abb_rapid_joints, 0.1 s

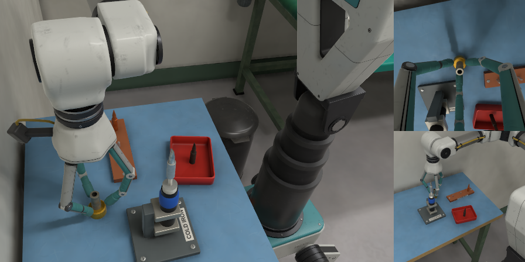R joints 98 13 -94 105 90 -86 -135, 532 95 36, 0 0 -100, -69 -73 0, 27, tips 0 -20 199, 17 10 200, -17 10 199. Torso joints 258. Camera 543 452 565, -32 -63 -71, -93 36 10
MoveAbsJ [98.3,13.4,-94.0,104.9,90.2,-86.2,-135.1], vmax, fine, tool0;
g_MoveTo 26.7;
Set_thumb [0.0,-19.7,199.0];
Set_index [17.4,10.1,199.9];
Set_middle [-16.9,9.7,199.4];
Set_torso [258.4];

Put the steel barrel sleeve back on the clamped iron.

MoveAbsJ [98.3,13.5,-94.0,105.0,90.2,-86.2,-135.1], vmax, fine, tool0;
g_MoveTo 26.8;
Set_thumb [0.0,-19.0,199.0];
Set_index [15.9,9.1,199.3];
Set_middle [-16.5,10.2,199.6];
